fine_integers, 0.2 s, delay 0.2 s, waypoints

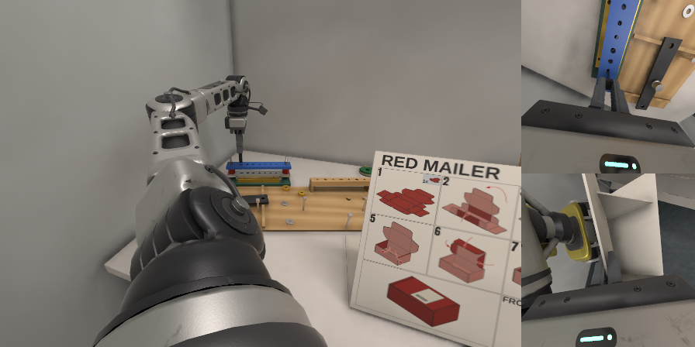R 242 -111 174, -46 35 -81, 87 0 -49, 3. L 181 743 143, 0 0 -100, -28 -96 0, 12. Base. Head 74 29. Camera 66 87 405, 25 84 -48, 96 -28 0
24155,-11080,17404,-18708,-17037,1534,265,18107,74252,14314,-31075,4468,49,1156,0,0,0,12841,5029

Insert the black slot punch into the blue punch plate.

24170,-11059,17575,-18564,-17132,1670,0,18136,74266,12146,-31122,4355,40,20,0,3,1,12834,5028
